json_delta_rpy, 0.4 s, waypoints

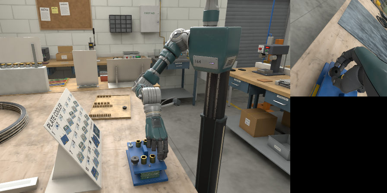R 528 94 91, 1 0 -100, 58 82 1, 20, tips 15 32 123, 23 69 125, 6 66 125, -10 40 62, -21 40 56. Base. Camera 1042 529 545, -67 -67 -32, -71 71 0

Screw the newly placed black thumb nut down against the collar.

{"arm": {"position": {"x": -1.3, "y": 0.5, "z": 0.1}, "rotation": {"roll": 0.4, "pitch": -0.3, "yaw": -34.2}, "thumb": {"thumb_x": -0.2, "thumb_y": -0.8, "thumb_z": 0.3}, "index": {"index_x": 0.0, "index_y": 1.6, "index_z": 0.4}, "middle": {"middle_x": 0.4, "middle_y": 0.1, "middle_z": 0.2}, "ring": {"ring_x": 0.1, "ring_y": -0.1, "ring_z": 0.2}, "little": {"little_x": 0.0, "little_y": -0.3, "little_z": 0.3}}}
